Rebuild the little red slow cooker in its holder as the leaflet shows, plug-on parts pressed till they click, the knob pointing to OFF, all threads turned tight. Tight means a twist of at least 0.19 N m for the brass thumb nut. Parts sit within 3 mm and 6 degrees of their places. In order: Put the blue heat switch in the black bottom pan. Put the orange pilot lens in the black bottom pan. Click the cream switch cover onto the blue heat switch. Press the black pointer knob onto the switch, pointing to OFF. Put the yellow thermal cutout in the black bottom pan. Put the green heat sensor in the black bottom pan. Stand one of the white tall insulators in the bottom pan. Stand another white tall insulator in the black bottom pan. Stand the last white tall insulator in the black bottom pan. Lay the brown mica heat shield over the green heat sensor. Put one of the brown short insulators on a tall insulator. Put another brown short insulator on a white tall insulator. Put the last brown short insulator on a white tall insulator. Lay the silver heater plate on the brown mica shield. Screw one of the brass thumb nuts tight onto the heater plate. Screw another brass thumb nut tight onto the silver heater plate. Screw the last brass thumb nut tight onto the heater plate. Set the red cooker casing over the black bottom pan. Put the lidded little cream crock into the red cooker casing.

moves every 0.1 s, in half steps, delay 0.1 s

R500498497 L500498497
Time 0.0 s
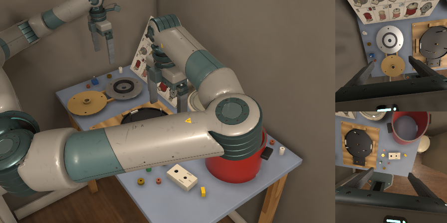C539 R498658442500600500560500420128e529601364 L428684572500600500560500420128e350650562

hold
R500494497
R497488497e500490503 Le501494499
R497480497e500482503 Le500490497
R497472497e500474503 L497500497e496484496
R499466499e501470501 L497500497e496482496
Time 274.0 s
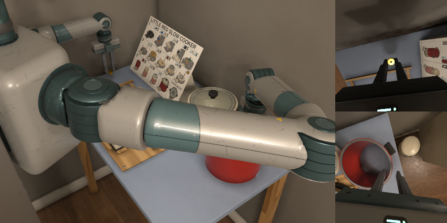C539 R563696440500600500517500402037e567609357 L425723601500600502586499552024e360650545

L552466365497484499500
L553468363497484499500
L553468363497486499500
L552466361498486501500e519524488
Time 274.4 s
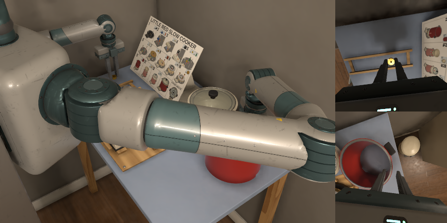C539 R563696440500600500517500402037e567609357 L433718580500600501581499559024e356654543

L553466363498486501500
L553466363498486501500e533512494
L553468363497486499500e537500501
L553468363497484499500e541484510
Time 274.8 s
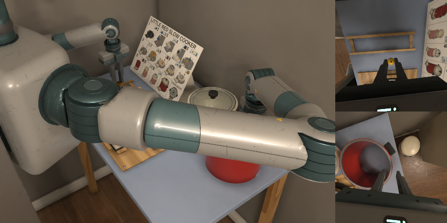C539 R563696440500600500517500402037e567609357 L442713559500600501577499564024e359658541

L553468363497484499500e552486509
L553466363498486501500e563480513
L552470364498486501500e570490505
L548484374500486500500
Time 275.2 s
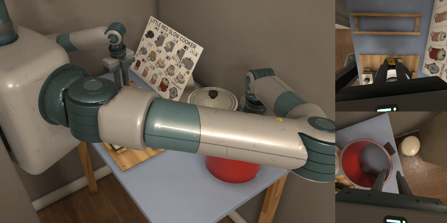C539 R563696440500600500517500402037e567609357 L449708541500600501572499570024e365656542

L542504389500488500500
L530530417
L519548445497494499500
L509542473
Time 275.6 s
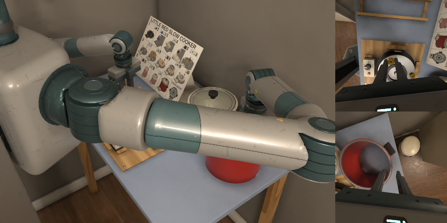C539 R563696440500600500517500402037e567609357 L456709522499600501567499574024e375658541

L503526487
L500510496
hold
hold
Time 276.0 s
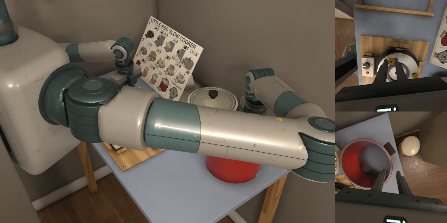C539 R563696440500600500517500402037e567609357 L457713520500600500566500575024e376662538

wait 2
L496502500
L496506500501500502500
L496508500
L497510499
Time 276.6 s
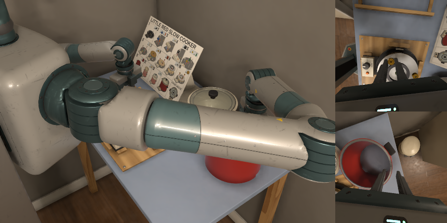C539 R563696440500600500517500402037e567609357 L457714520500600500566500575024e376662538

L497510499
L497512499
L497512499
L497512499
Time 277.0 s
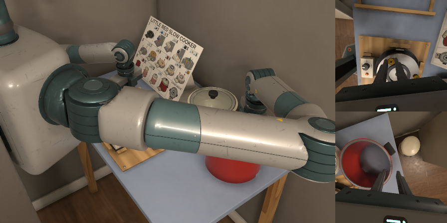C539 R563696440500600500517500402037e567609357 L457716520499600501566500575024e376663538

hold
hold
hold
L497498499
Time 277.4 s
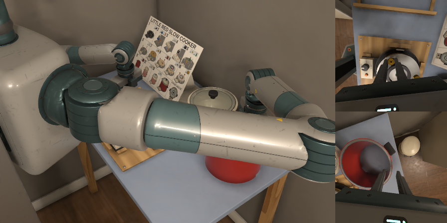C539 R563696440500600500517500402037e567609357 L457717520499600501566500575024e376663537

hold
hold
hold
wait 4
L497500499500546500504
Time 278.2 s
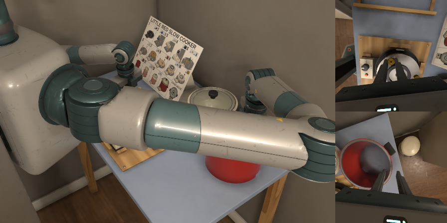C539 R563696440500600500517500402037e567609357 L457717520499600501566500575024e376663537

L497504499500592500500
L497504499498632501500
L497504499498646501500e504450529
L497504499498652501500
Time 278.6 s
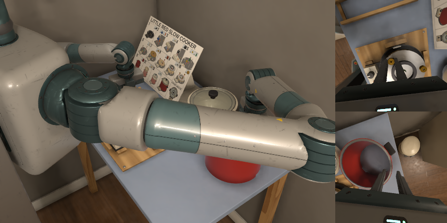C539 R563696440500600500517500402037e567609357 L457717520499600501593500538024e376660539

L497504499498654501500
L497502499498654501500
L497502499499654503500e510452524
L497502499499654503500
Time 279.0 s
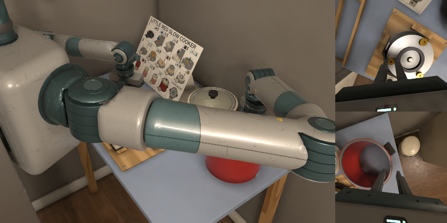C539 R563696440500600500517500402037e567609357 L457717520500600501591501458024e376652544

L497502499500654500500
L497502499498654501500
L497502499498654501500e512452519
L497502499498654501500
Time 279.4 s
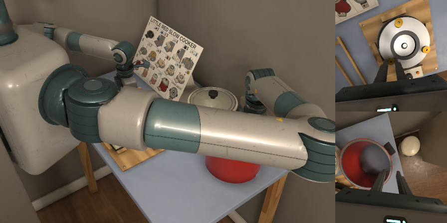C539 R563696440500600500517500402037e567609357 L457717520499600501531501405023e377645547

L497502499500656500500
L497502499500656500500
L497502499500656500500
L497502499501654502500
